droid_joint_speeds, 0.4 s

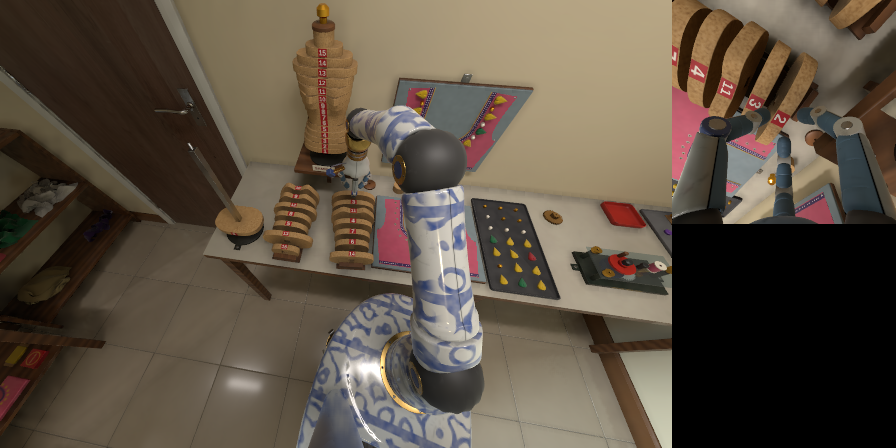R joints -31 42 2 78 -2 60 17, 530 292 139, 1 0 -100, 96 28 1, 36, tips 0 -26 146, 23 13 147, -22 13 146. Torso joints 493. Base. Camera 6 174 743, 50 18 -85, 33 -94 0

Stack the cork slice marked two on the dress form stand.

[0.01, 0.02, 0.00, -0.01, 0.00, -0.01, -0.01, 0.75, 0.000, 0.000, 0.000, 0.000, 0.000, 0.000, 0.000, 0.000, 0.000, 0.000, 0.000, 0.000, 0.000]
